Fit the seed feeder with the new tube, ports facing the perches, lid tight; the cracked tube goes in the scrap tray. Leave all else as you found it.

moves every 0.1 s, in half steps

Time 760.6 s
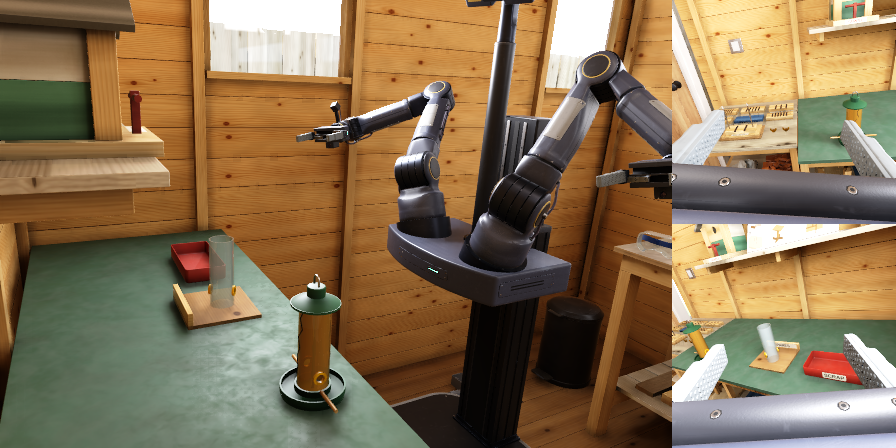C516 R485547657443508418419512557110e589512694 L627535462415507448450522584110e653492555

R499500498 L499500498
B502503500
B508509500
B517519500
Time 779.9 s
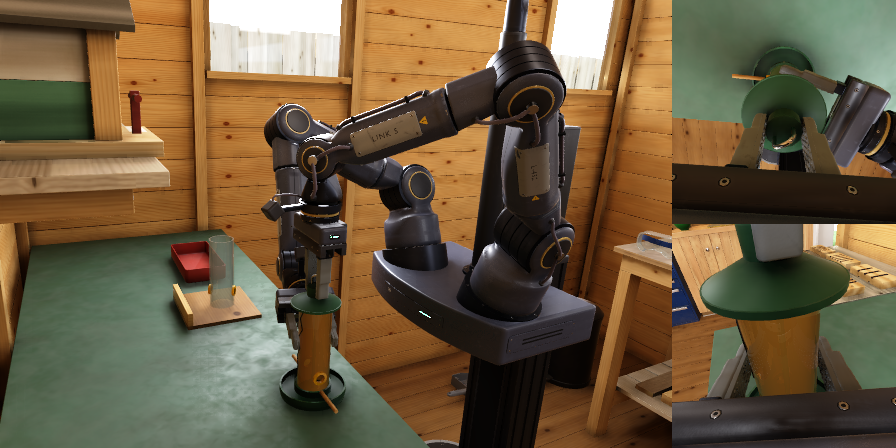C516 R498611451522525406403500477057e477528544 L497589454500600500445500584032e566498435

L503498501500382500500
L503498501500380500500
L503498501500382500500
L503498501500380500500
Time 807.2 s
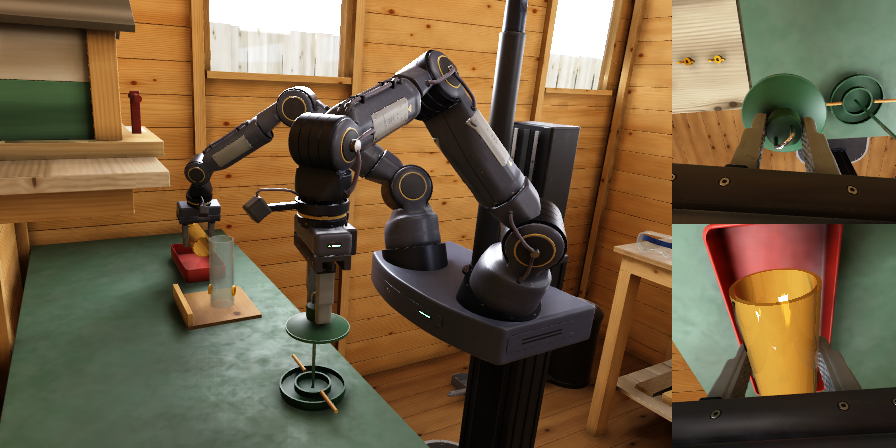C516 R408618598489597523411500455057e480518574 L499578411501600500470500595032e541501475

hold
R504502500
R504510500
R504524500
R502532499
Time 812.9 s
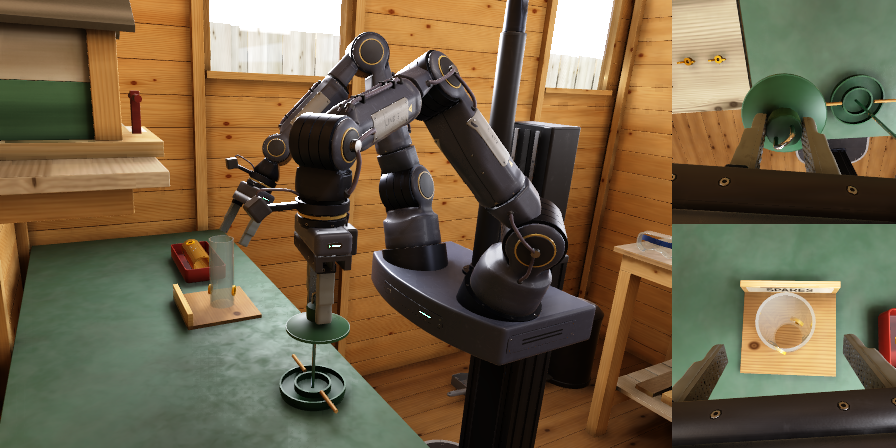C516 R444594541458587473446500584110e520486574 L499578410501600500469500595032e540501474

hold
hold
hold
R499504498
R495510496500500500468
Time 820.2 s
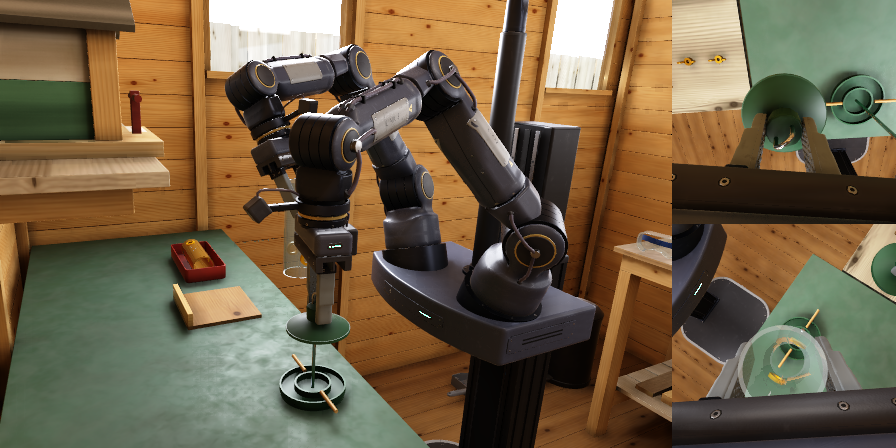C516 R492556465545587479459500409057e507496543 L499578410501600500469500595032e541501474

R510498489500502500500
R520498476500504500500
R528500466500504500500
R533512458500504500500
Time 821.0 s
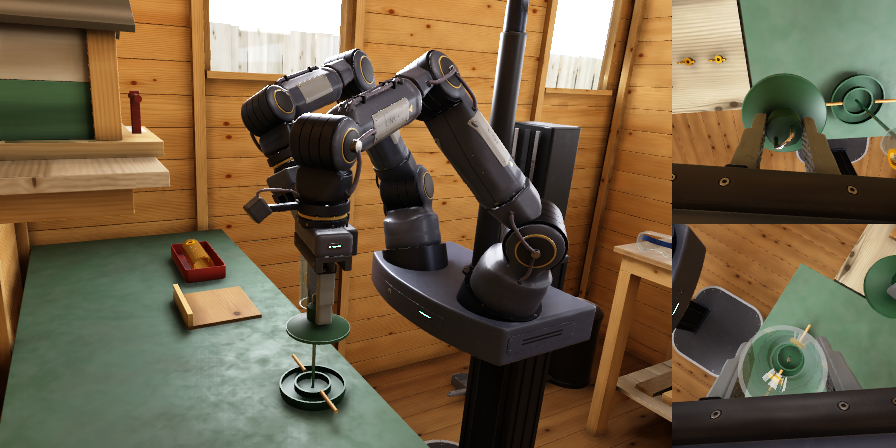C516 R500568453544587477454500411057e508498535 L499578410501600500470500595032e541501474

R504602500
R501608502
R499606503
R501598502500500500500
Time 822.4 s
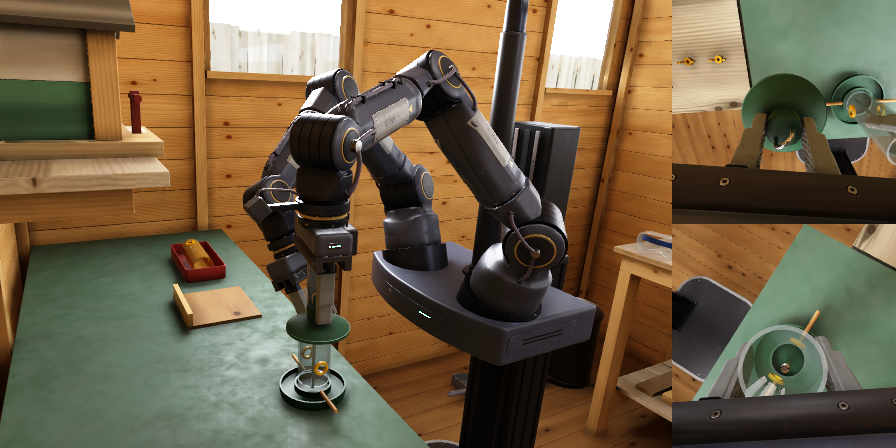C516 R500602453544587477454500411057e501508527 L499578410501600500469500595032e541501474

R501504502
R501508502
R501512502
R501514502
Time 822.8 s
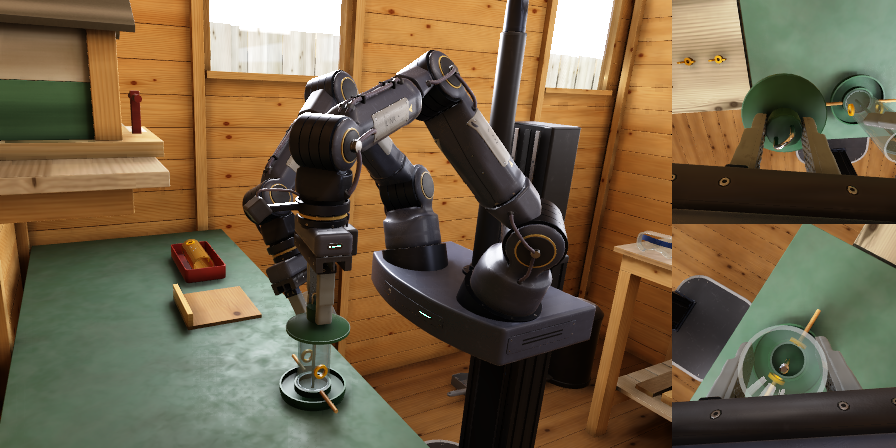C516 R500604453544587477454500411057e500509527 L499578410501600500470500595032e541501474

R501514502
R501512502
R501508502
hold
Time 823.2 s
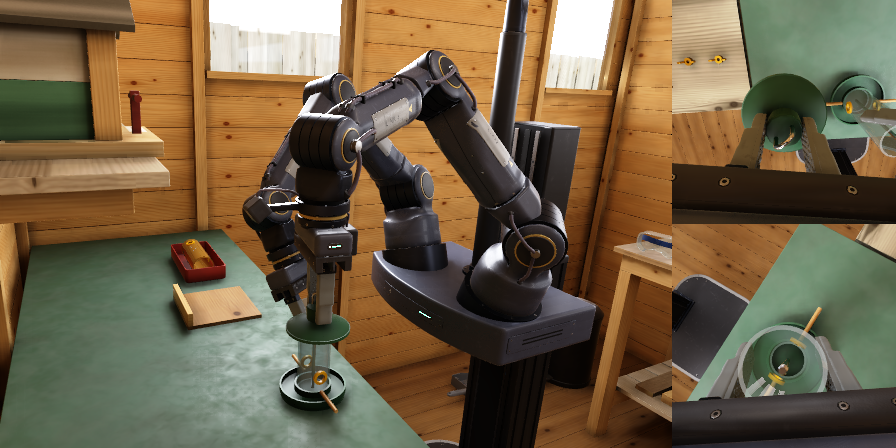C516 R500607453544587477454500411057e499511526 L499578410501600500470500595032e541501474

hold
R501500502500500500523
hold
hold
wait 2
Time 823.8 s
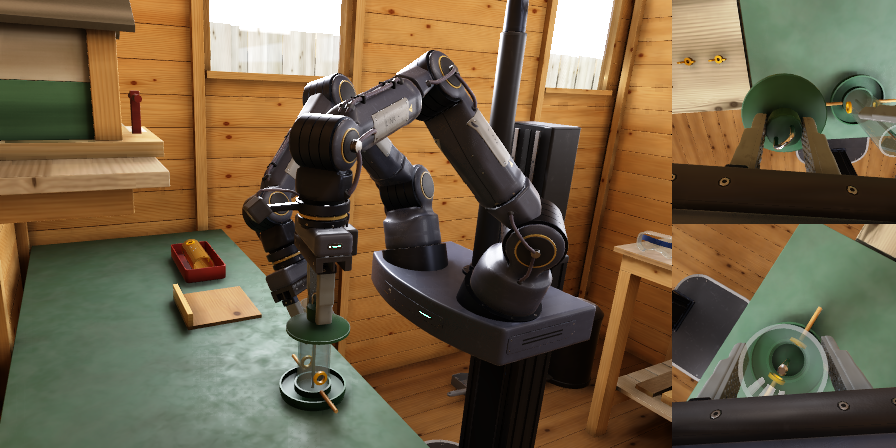C516 R500607453544587477454500411076e499511526 L499578410501600500469500595032e541501474

hold
hold
R501498502498502497500
R499500503496504493500
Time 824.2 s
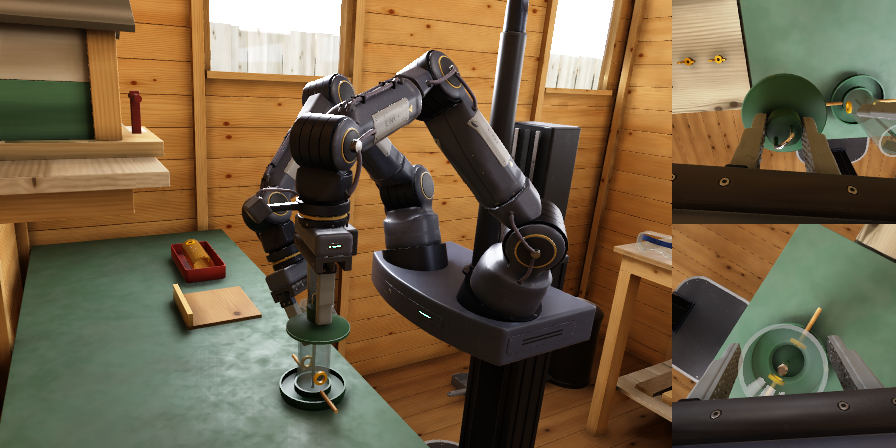C516 R500607453545586476453500412080e499511526 L499578410501600500470500595032e541501474

R497502502492508486500
R495506503489510479500
R495506503485514472500
R495508503481516469500
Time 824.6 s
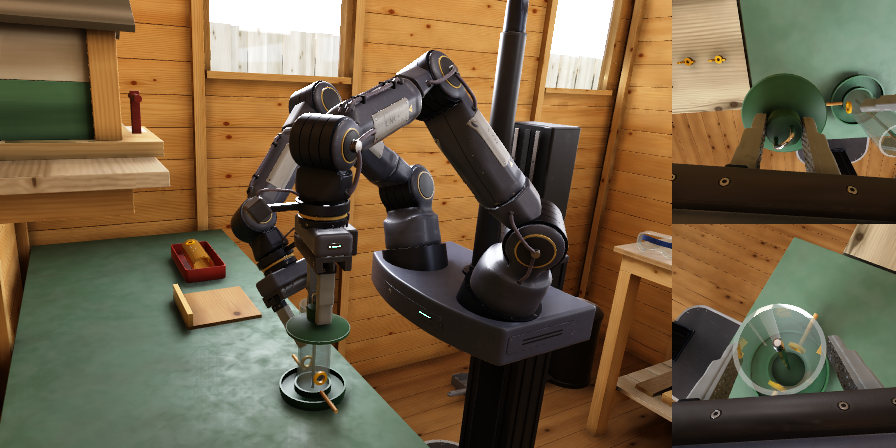C516 R499608453556575465446500416080e492515530 L499578410501600500469500595032e541501474

R498506504478516469500 L501498506
R499506503478516469500 L501498513
R500506500476516470500 L501502532498498501500
R502506499475516471500 L499504555498494501500
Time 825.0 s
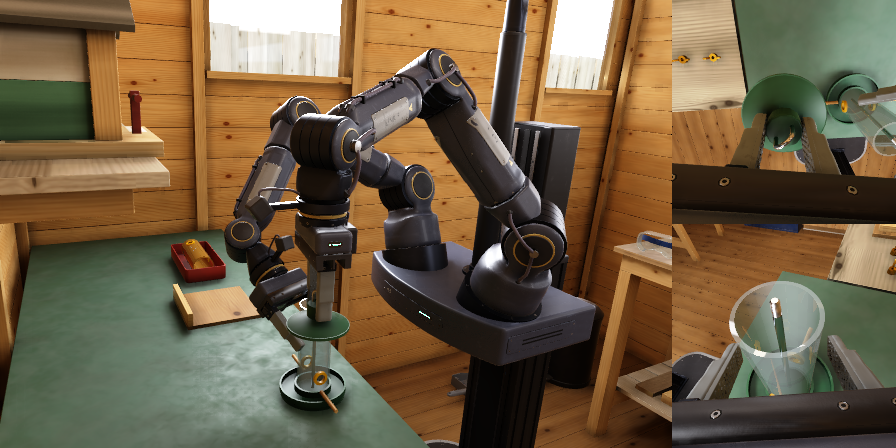C516 R498610453565555447437500422080e481524538 L499578414500600499469501595032e541500477

R503504498475516471500 L497506582500490500500e509494563
R505504497475516471500 L496508604500488500500e513496577
R505504497478514476500 L497512615500486500500e520498584
R503504498481512481500 L497512615500486500500e523500582
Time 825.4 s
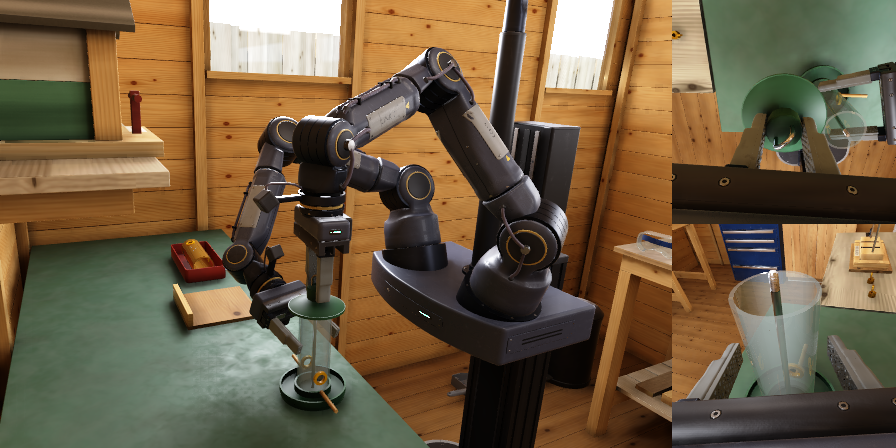C516 R499611452567533433429500429080e473536546 L498581435500600499460501592032e545499492

R503502498487508487500 L498512610501488502500e522504576
R503500498492504491500 L498514598501488502500e520508566
L500514571
L500512542500494500500
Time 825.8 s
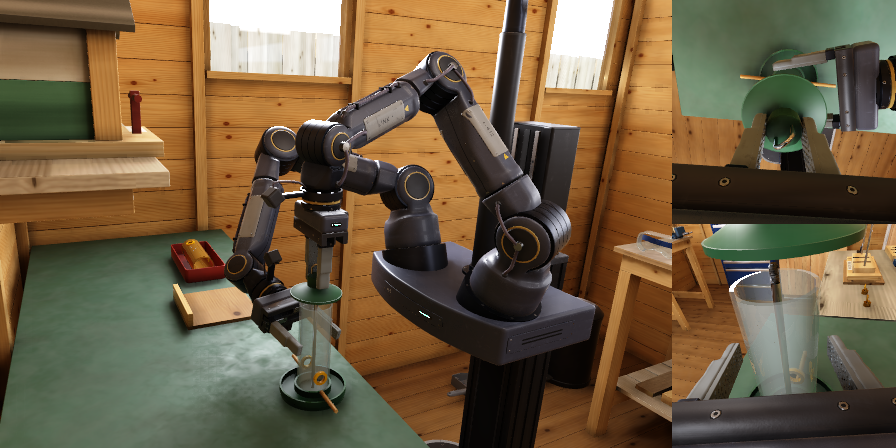C516 R499611452566526430427500431080e470542549 L497583453499600499454500589032e550500506

L502506518
L501502506
hold
R503500501500500500473
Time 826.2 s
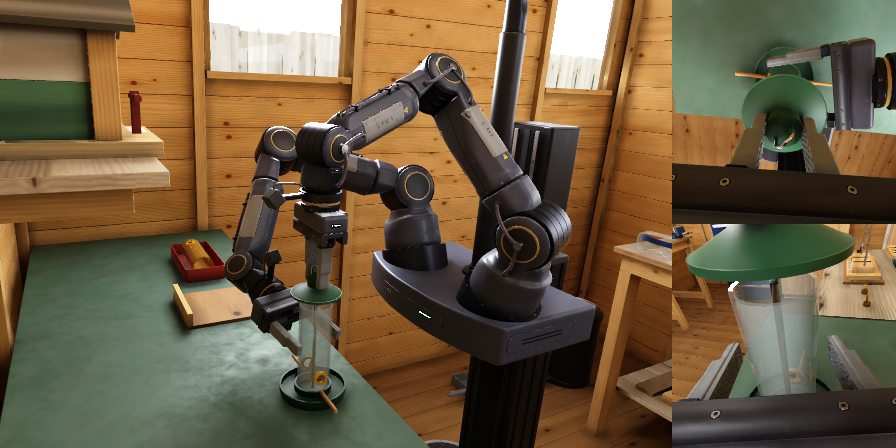C516 R499611452566526430427500431080e470542549 L497584454499600499453500588032e550500507

hold
hold
hold
hold
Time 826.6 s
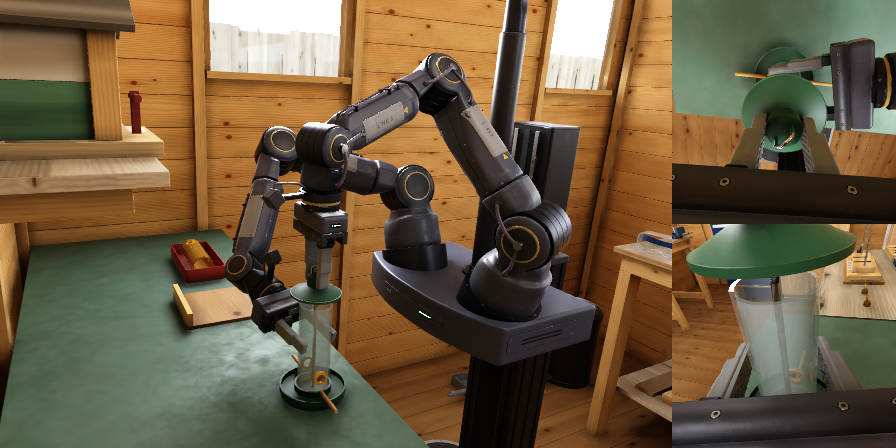C516 R499611452567526430427500431057e470542549 L497584454499600499453500588032e550500507

hold
L503498501
R501500502500500500495
R501502502
R502504499
R502506499
R502508499
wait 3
L502500499
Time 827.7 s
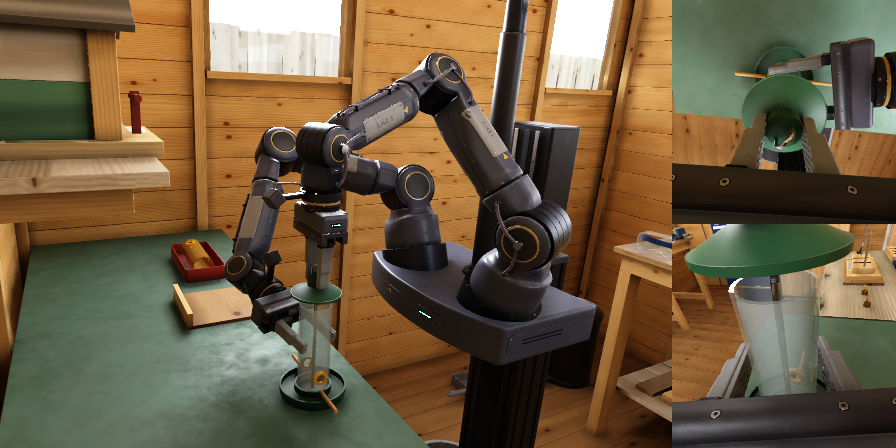C516 R499611452567525430427500431057e470542549 L497584454499600499453500588032e550500507

L502502499
L502504499
L503508501
L503510501
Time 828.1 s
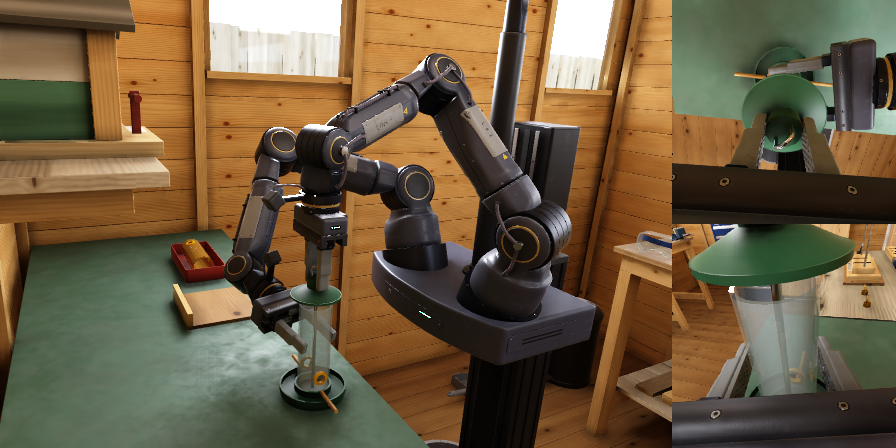C516 R499611452567525430427500431057e470542549 L497585454499600499453500588032e549501507

L502512499
L502512499
L502510499
L502506499
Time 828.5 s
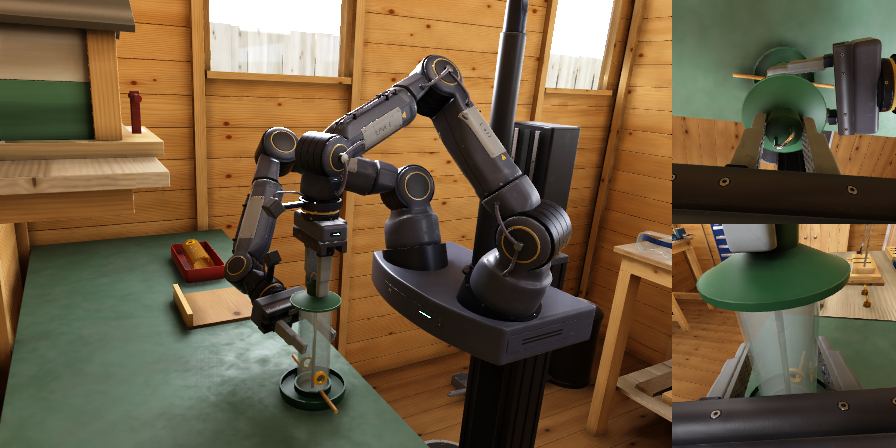C516 R499611452567525430427500431057e470543549 L497588454500600499453500588032e548501507

hold
hold
L502502499500534500500
L503502501500572500500
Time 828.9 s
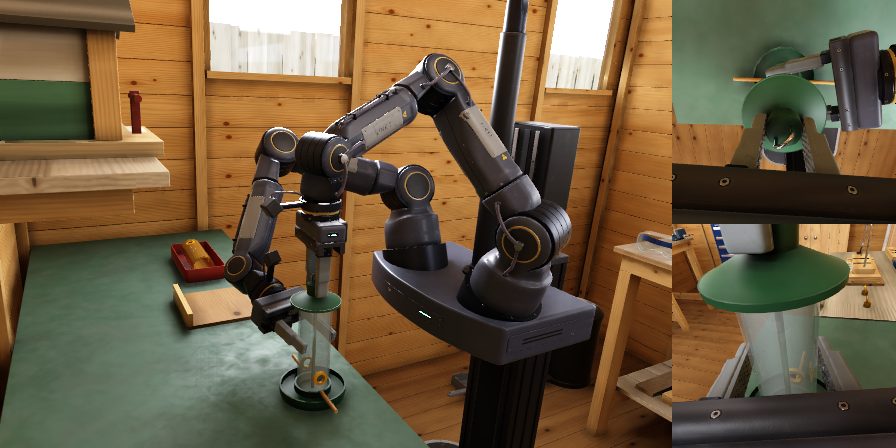C516 R499611452567525430427500431057e470543549 L497588454499600499467500594032e549501506

R503508501 L503502501500598500500
L503502501500612500500
L503502501500620500500
L503502501502620499500
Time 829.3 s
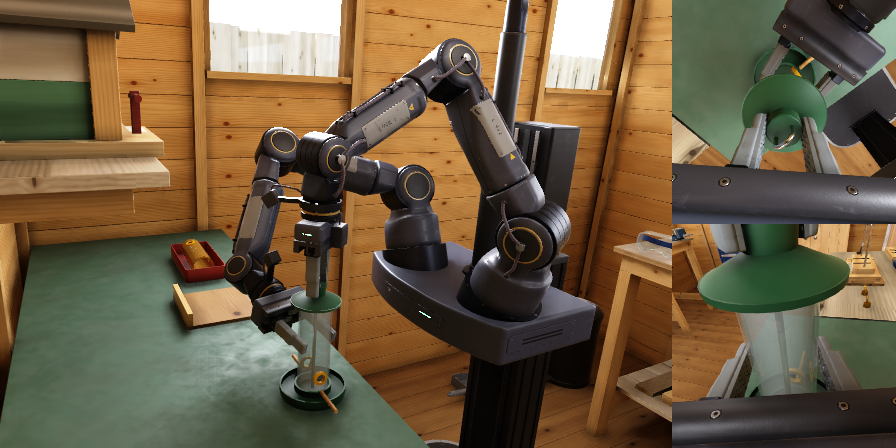C516 R499611452567525430427500431057e470543549 L497588454499600500543500590032e553494497

L503502501502620499500
L501502502500618500500e514482451
L501502502500620500500
L503502501502620499500
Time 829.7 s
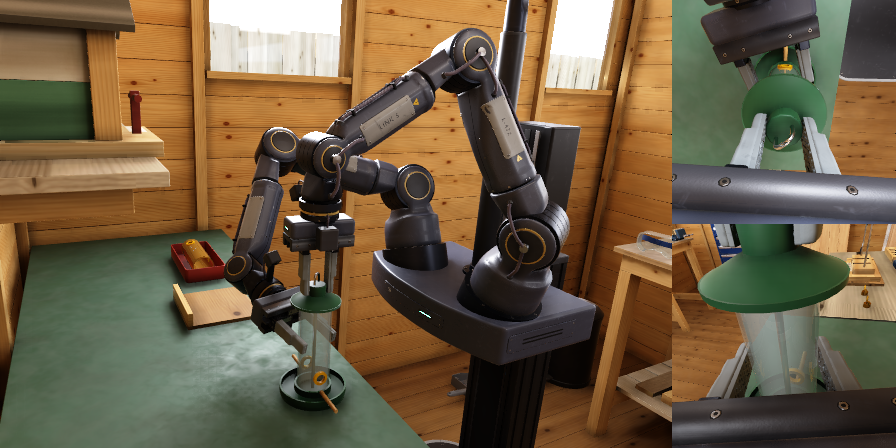C516 R499611452567525430427500431057e470543549 L497588454500600500595500530032e557490487

L504502502502622499500
L504502502502622499500
L504502502502620499500
L504502502502620499500e508498460
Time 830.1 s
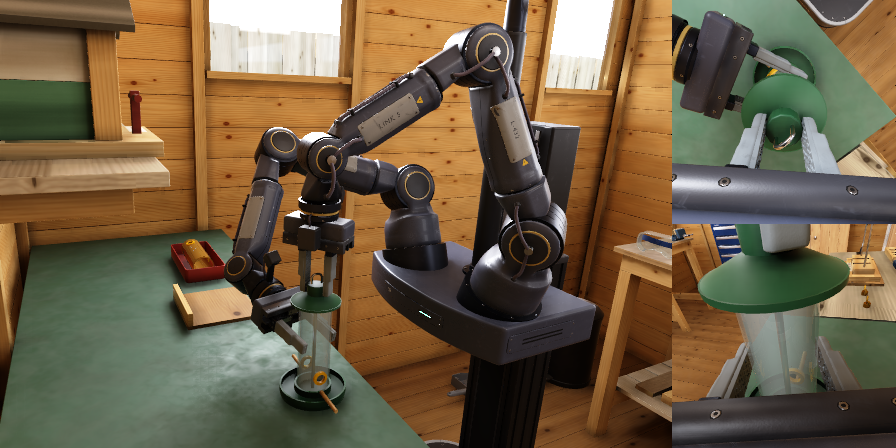C516 R499611452567525430427500431057e470543549 L497588454500600500586500449032e560488476

L504502502500620500500
L504502502499618498500
L504502502499620498500
L506502501499620498500
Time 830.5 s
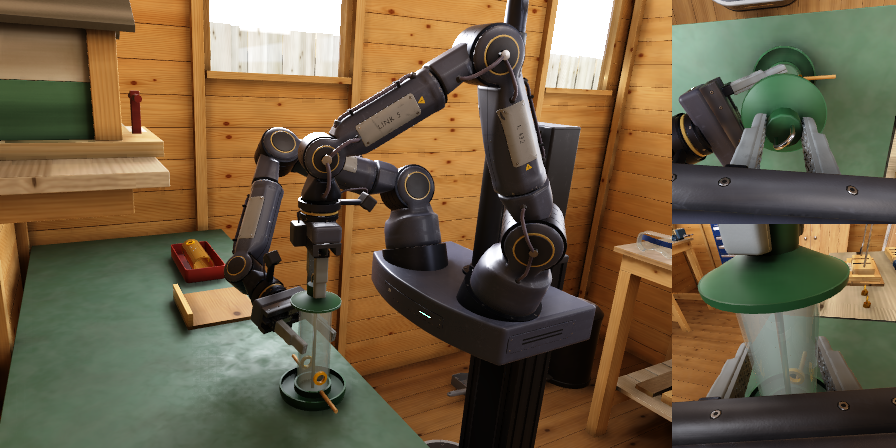C516 R499611452567525430427500431057e470543549 L497588454500600500520500402032e562488468

L506502501499618498500
L504502500499622498500
L504502500499620498500
L504502500500618500500
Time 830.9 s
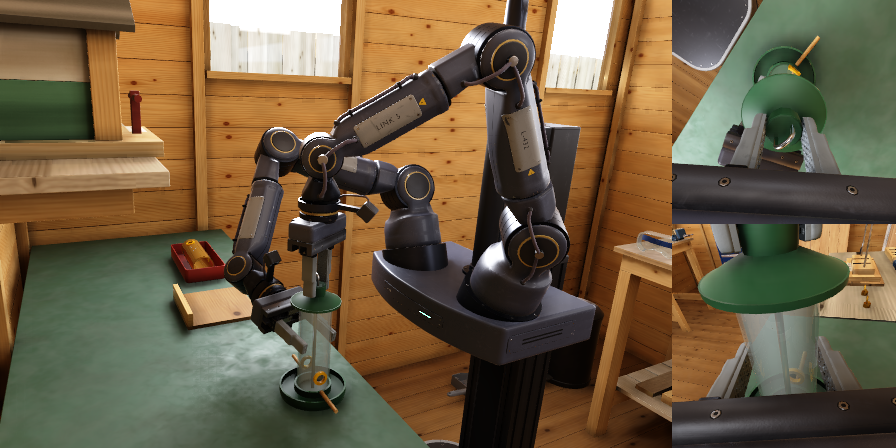C516 R499611452567525430427500431057e470543549 L497588454500600500450500414032e563489460

L504502500500620500500e503506475
L504502500500618500500
L504502500500618500500
L503502498500620500500
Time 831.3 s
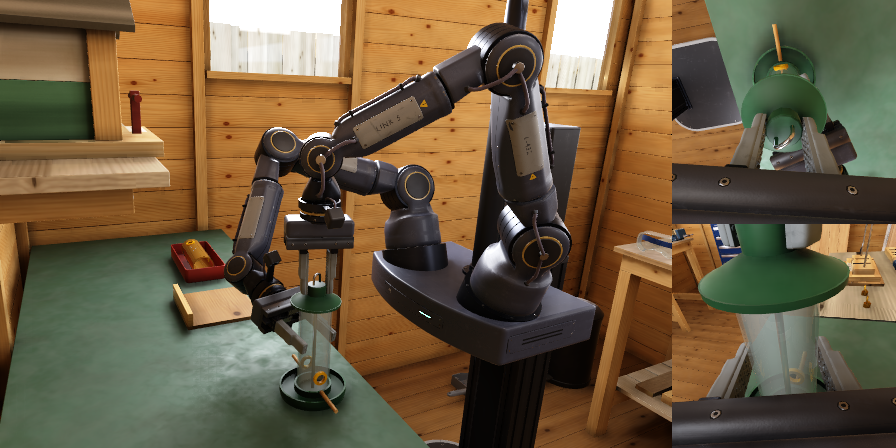C516 R499611452567525430427500431057e470543549 L497588454500600500400500490032e564490455

L502502499500618500500
L502502499500618500500
L502502499500618500500
L502502499500620500500
